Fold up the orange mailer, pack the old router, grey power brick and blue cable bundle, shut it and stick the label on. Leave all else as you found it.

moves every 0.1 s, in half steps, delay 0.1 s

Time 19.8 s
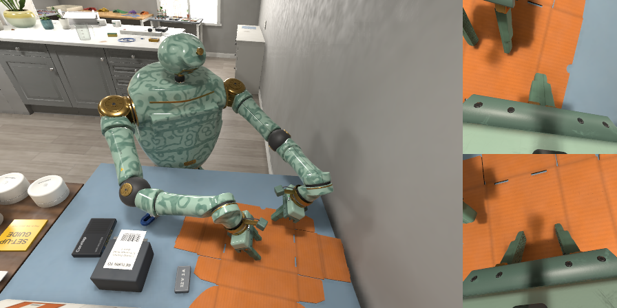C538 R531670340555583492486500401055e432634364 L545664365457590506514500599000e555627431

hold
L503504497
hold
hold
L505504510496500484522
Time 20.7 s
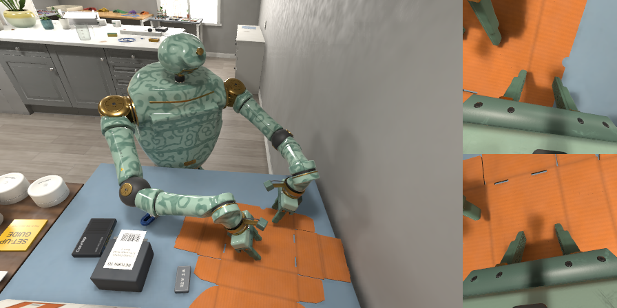C538 R531670340555583493486500401055e432634364 L547665371482598499514504599064e560631438

L508544521494502473500
L504542508497500489500
L502528501
hold
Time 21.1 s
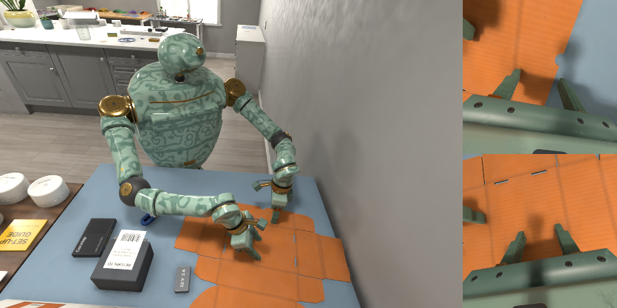C538 R531670340555583493486500401055e432634364 L548672375499600493515507599070e562639446

hold
hold
R501532498 L500506487
R502534501 L498504479
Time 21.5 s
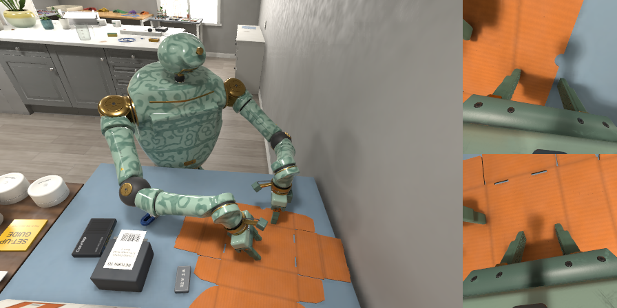C538 R531670340556583492486500401055e432634364 L548672375499600493515507599071e561639446

R503536505 L499504477
R502536507 L500504481
L502502488
hold
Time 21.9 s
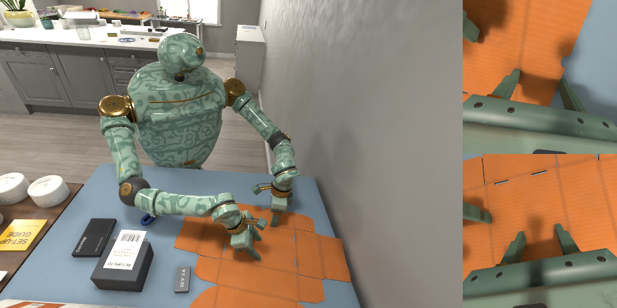C538 R531670340556582492486500401055e431635364 L548673373499600495515505599072e560638443

hold
L501498490
L502494488
L502490488
L502486488
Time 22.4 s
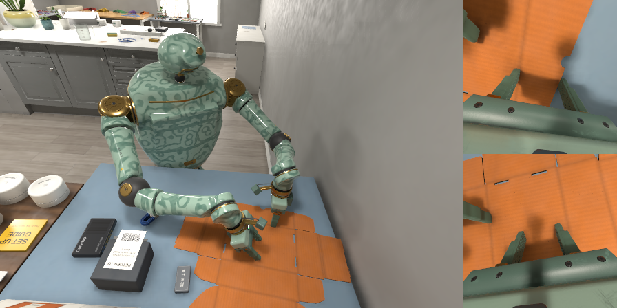C538 R531670340556582492486500401055e431635364 L548672372499600495515505599072e560638443

L500482487
L500482487
L500480485
L498480485
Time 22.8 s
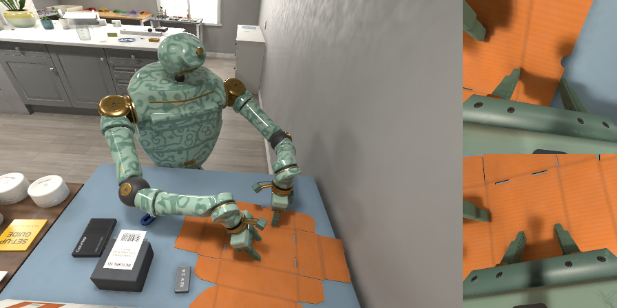C538 R531670340556582492486500401055e431635364 L548669372499600495515505599072e561636442

L499480483
L499482483
hold
L500494487
